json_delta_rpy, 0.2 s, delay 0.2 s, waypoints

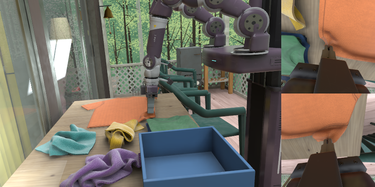R 400 -202 75, 10 10 -99, 1 -99 -10, 3. L 448 79 41, 9 0 -100, 1 -100 0, 5. Base. Camera 504 1016 373, -2 -97 -26, -100 4 -8

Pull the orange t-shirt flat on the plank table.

{"right": {"position": {"x": 5.8, "y": -1.1, "z": 8.0}, "rotation": {"roll": 0.4, "pitch": 1.6, "yaw": 0.5}, "grip": 0.05}, "left": {"position": {"x": 3.1, "y": -0.5, "z": 3.1}, "rotation": {"roll": 0.2, "pitch": 1.2, "yaw": 0.0}, "grip": 0.07}, "base": {"forward": 0.2, "left": 0.9, "turn_left": 0.0}}
